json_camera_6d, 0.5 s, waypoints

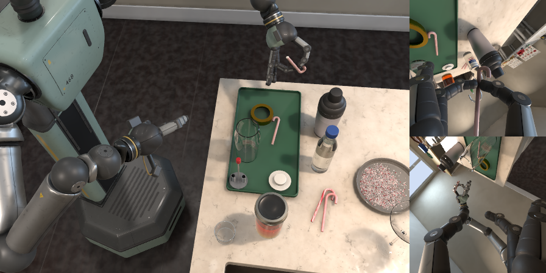R -76 -36 1037, 62 -39 68, -67 18 72, 33, tips 0 -29 145, 23 99 133, 0 21 147, -23 99 133. L 279 -204 1219, 46 88 14, 82 -36 -44, 2, tips 0 12 129, 23 -85 142, 0 -8 131, -23 -92 138. Camera 1160, -7 -52 -85
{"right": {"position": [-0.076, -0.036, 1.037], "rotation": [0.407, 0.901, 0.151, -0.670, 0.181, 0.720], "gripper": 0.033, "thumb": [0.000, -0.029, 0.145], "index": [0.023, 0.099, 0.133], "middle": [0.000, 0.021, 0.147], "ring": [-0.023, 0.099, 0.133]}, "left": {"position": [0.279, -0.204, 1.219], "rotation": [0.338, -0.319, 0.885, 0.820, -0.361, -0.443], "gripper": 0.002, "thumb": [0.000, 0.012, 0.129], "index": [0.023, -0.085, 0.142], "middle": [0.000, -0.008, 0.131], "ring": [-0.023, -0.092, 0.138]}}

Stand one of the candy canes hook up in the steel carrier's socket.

{"right": {"position": [-0.028, -0.048, 1.054], "rotation": [-0.204, 0.743, 0.638, -0.753, -0.535, 0.382], "gripper": 0.026, "thumb": [0.000, -0.022, 0.145], "index": [0.023, 0.103, 0.129], "middle": [0.000, 0.021, 0.146], "ring": [-0.023, 0.103, 0.129]}, "left": {"position": [0.268, -0.224, 1.172], "rotation": [-0.201, 0.155, 0.967, 0.930, -0.281, 0.238], "gripper": 0.000, "thumb": [0.000, 0.009, 0.127], "index": [0.023, -0.084, 0.142], "middle": [0.000, -0.002, 0.128], "ring": [-0.023, -0.092, 0.138]}}
